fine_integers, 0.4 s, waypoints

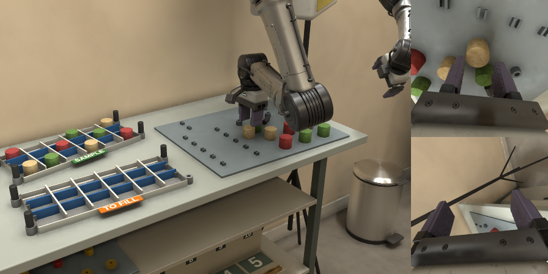R -250 -229 159, 37 -62 -69, -49 50 -71, 94. L 104 58 66, 0 0 -100, 88 -48 0, 46. Base. Camera -371 1382 644, 39 -82 -42, -90 -43 0
-24976,-22909,15904,-9486,25966,-11565,9400,10378,5847,6645,26988,16058,22,4619,0,0,0

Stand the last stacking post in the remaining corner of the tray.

-24992,-23056,15937,-9485,25959,-11578,9400,9373,-6189,6822,22204,22248,-7,4619,-4,1,0
